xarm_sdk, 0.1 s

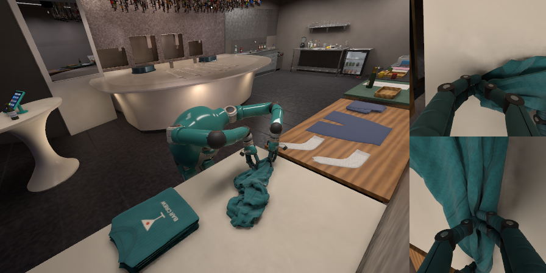R 441 102 42, 41 -1 -91, -91 -1 -41, 0, tips 0 -5 146, 12 4 147, -12 4 147. L 464 247 36, 0 1 -100, 15 -99 -1, 0, tips 0 9 145, 12 -2 146, -12 -6 147. Base. Camera 994 -688 788, -70 52 -48, 62 78 -6
right.set_servo_cartesian([440.6, 102.5, 41.8, -156.0, -0.4, -89.9])
right.set_gripper_position(0)
right.move_thumb(0.0, -4.9, 146.1)
right.move_index(11.5, 4.3, 147.2)
right.move_middle(-11.5, 4.4, 147.0)
left.set_servo_cartesian([463.7, 247.1, 36.2, -179.5, 0.1, 8.4])
left.set_gripper_position(0)
left.move_thumb(0.0, 8.6, 145.0)
left.move_index(11.5, -2.0, 145.6)
left.move_middle(-11.5, -6.4, 147.3)
base.move(0.0, 0.0, 0.0)

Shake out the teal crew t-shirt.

right.set_servo_cartesian([439.8, 103.2, 44.8, -156.2, -0.1, -90.3])
right.move_thumb(0.0, 23.8, 127.6)
right.move_index(11.5, -18.5, 134.4)
right.move_middle(-11.5, -18.8, 134.3)
left.set_servo_cartesian([463.6, 247.2, 36.2, -179.5, 0.1, 8.4])
left.move_thumb(0.0, -18.0, 128.8)
left.move_index(11.5, 15.9, 134.6)
left.move_middle(-11.5, 16.9, 134.7)
base.move(-0.1, 0.0, 0.0)
